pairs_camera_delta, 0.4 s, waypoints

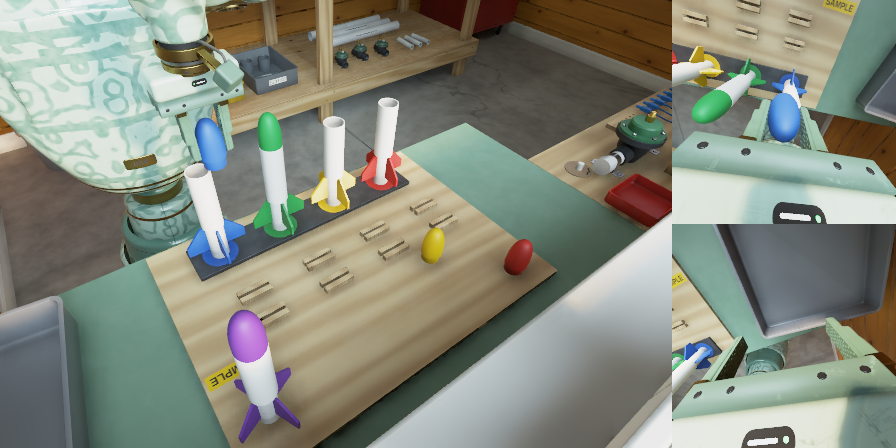R -479 76 439, -1 70 71, -90 30 -31, 110. L -181 -114 590, 0 70 72, -83 40 -39, 38. Base. Camera 620, 1 -70 -71

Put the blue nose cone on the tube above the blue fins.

R: position x=+0 y=+0 z=+0 | L: position x=-30 y=-6 z=+1 rotation rx=+0.0 ry=-0.5 rz=+0.5 grip=-10 | base forward=+0 left=+0 turn_left=+0.0
